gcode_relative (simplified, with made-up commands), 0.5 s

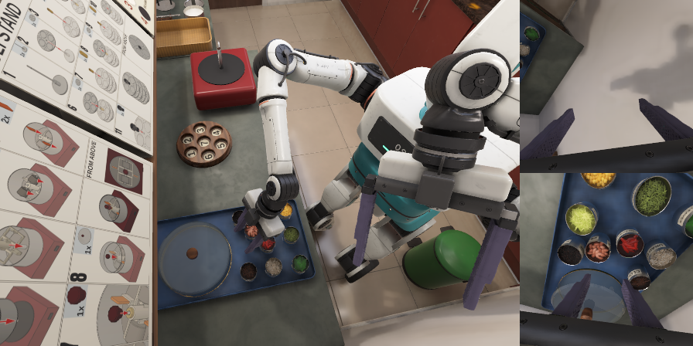R 557 -81 94, 42 -2 -91, 5 100 0, 62. L 427 190 487, 37 54 -76, -47 81 35, 128. Base. Camera 649 134 884, -27 -42 -86, -86 52 2

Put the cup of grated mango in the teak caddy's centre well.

T1 G91 G1 X-8.8 Y-5.9 Z-1.3 A-0.1 B-0.2 C-13.5 S61.8
